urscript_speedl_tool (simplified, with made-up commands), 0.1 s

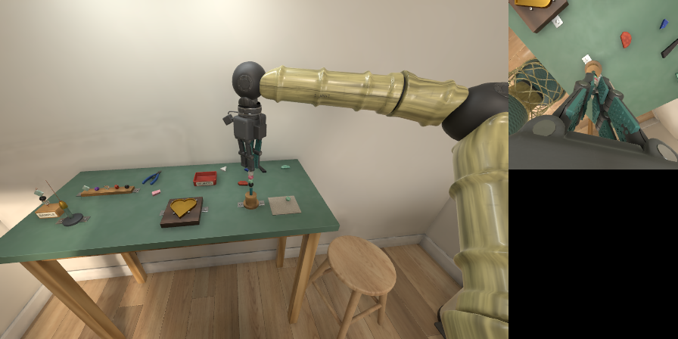R -12 294 521, 0 100 0, 69 0 73, 9. Camera 469, 0 53 85, 100 0 0

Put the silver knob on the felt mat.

speedl(in_tool([-0.015, 0.017, -0.068, 0.00, 0.00, 0.25]), a=5)
rq_move(240)
